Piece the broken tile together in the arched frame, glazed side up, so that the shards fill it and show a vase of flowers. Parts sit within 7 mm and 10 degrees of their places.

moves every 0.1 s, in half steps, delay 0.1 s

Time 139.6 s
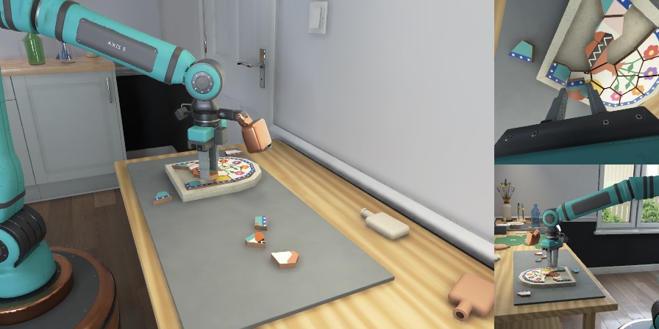C522 R478592461500600500534500594036

R434494553500410498500
R434500553500408500500
R440504547502418500500
R450508538502432500500
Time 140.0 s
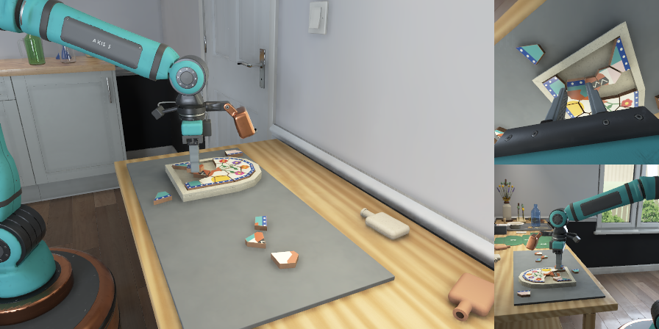C522 R468592469500600500483500599036

R463510528502452500500
R475510519500468500500
R486506511500482500500
R492502504
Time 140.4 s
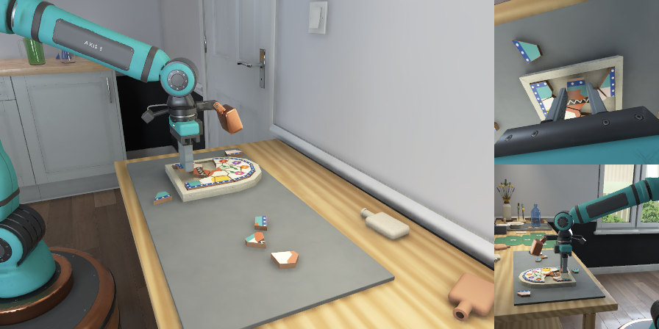C522 R462594474500600500456500590036

hold
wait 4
R498502502
R496506502
R496512502
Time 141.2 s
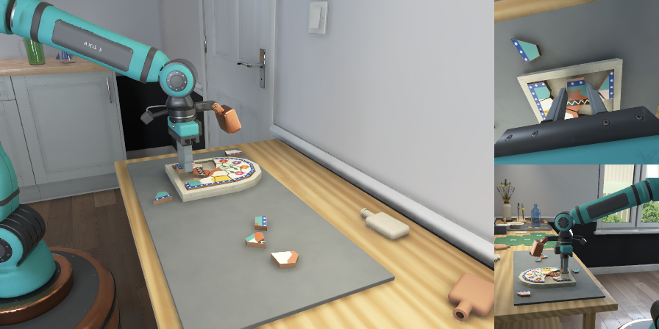C522 R462594474500600500454500589036

R496514500
R498514498
R498514498500498500500
R500512498
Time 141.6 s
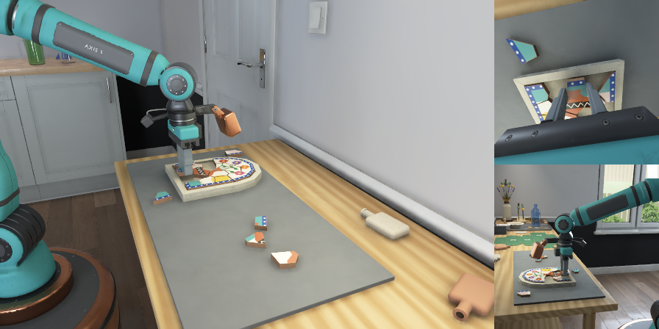C522 R461597475500600500454500589036

R498508500
R498504500500500500500
R498500500
hold
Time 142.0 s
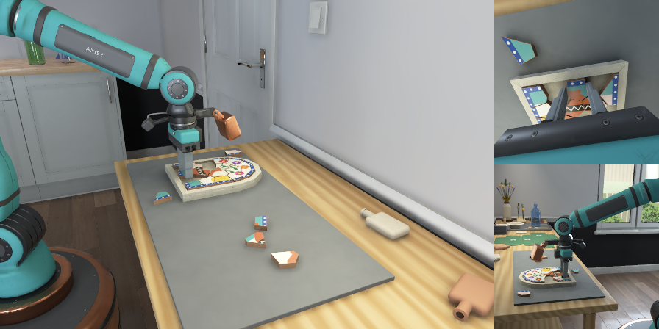C522 R462599475500600500454500589036

hold
R498496500500500500510
R498496500500500500505
hold
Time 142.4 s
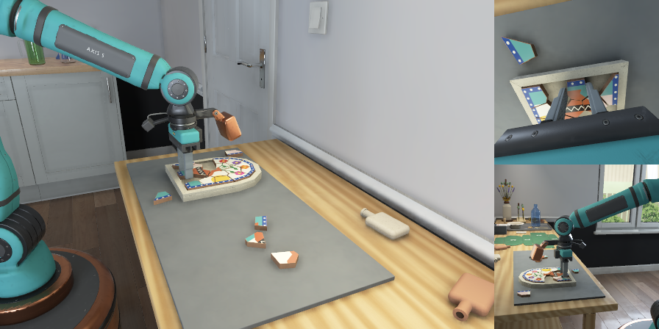C522 R462599475500600500454500589045

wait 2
R498492498
R496486496
R491480484500498500500
R483476469500494500500
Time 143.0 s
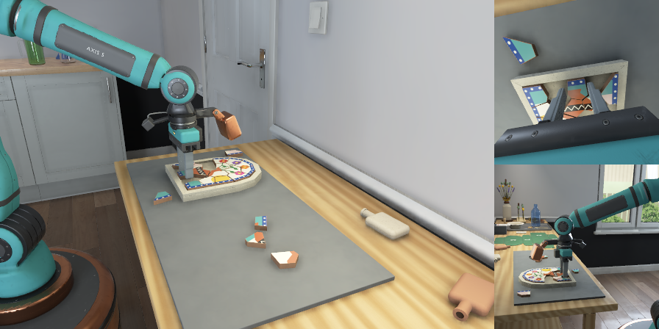C522 R462598474500600500454500589041

R471474437500490500500
R458476412500486500504
R451488394500484500500
R451500394500482500500
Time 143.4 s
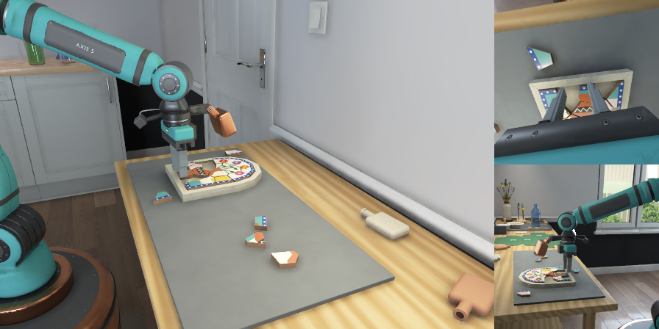C522 R458594466500600500450499586045

R460508414500486500500
R471512439498490500500
R485508467498494500500
R491502482
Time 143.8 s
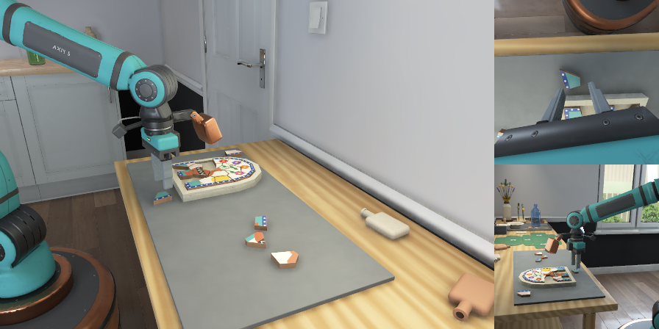C522 R451595451500600501442499582045

hold
hold
hold
hold
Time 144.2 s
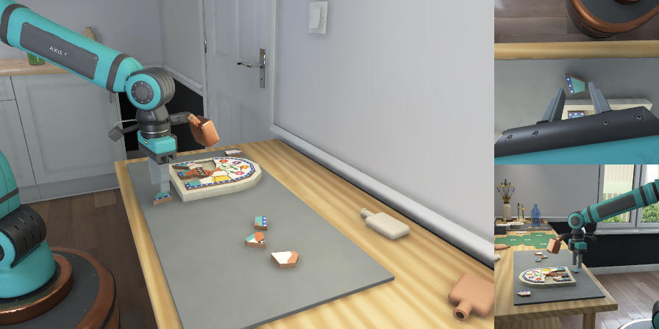C522 R450596449499600500441499581045

hold
R498512500
R498524500
R498530500
R498526500
R498518500
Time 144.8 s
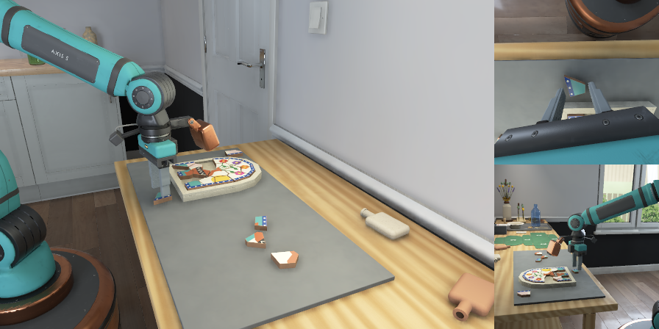C522 R450599449499600500441499581045

R498512500
R498506500
R498502500500502498486
hold
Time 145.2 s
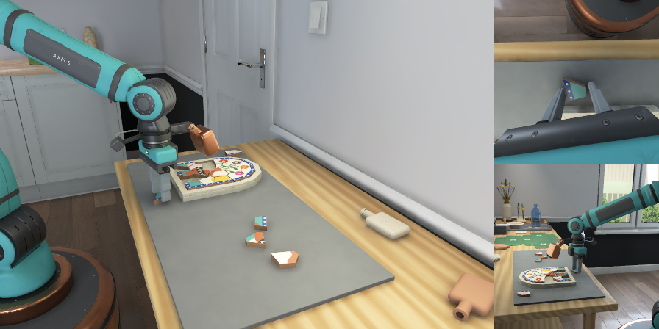C522 R451602449499600500441500581045

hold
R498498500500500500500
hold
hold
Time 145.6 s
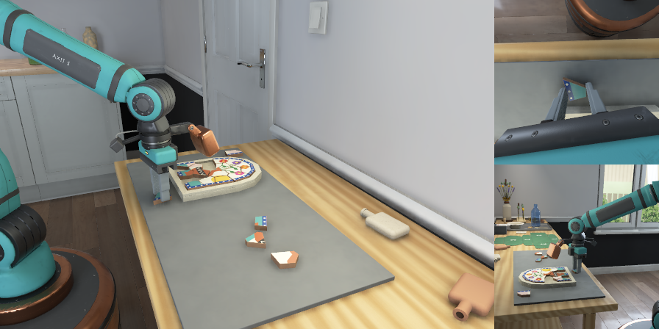C522 R451602449500600500442500581035

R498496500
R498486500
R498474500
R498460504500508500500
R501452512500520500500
